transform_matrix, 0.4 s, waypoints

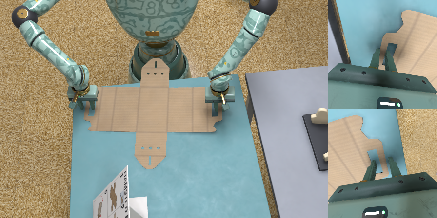R 466 -253 832, 0 -1 -100, 0 -100 1, 35. L 469 282 842, 0 8 -100, 0 -100 -8, 16. Base. Camera 1419 152 2285, -55 -5 -84, -4 100 -4
right matrix: 1.000 0.003 -0.001 0.466 0.003 -1.000 -0.008 -0.253 -0.001 0.008 -1.000 0.832; gripper: 0.035
left matrix: 1.000 -0.003 0.002 0.469 -0.003 -0.997 0.076 0.282 0.002 -0.076 -0.997 0.842; gripper: 0.016
base: 0.000 0.000 0.000

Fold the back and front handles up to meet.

right matrix: 1.000 0.003 -0.008 0.465 0.003 -1.000 -0.007 -0.254 -0.008 0.007 -1.000 0.826; gripper: 0.015
left matrix: 1.000 -0.003 0.001 0.470 -0.004 -0.997 0.076 0.282 0.001 -0.076 -0.997 0.841; gripper: 0.009
